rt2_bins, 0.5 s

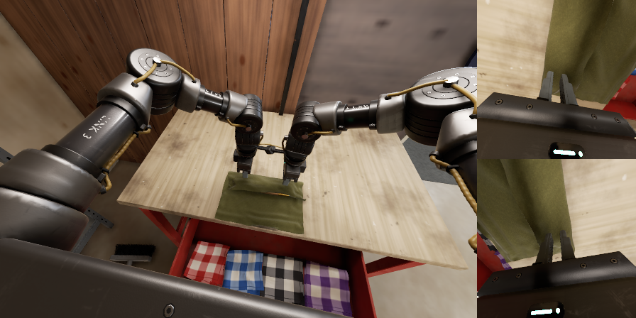R 531 -93 875, 0 0 -100, 100 -1 0, 15. L 535 62 875, 0 0 -100, -100 2 0, 15. Base. Camera 126 14 1458, 63 12 -77, 18 -98 0

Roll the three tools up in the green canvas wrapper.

0 83 111 129 128 128 130 203 80 147 129 129 128 128 200 128 128 128
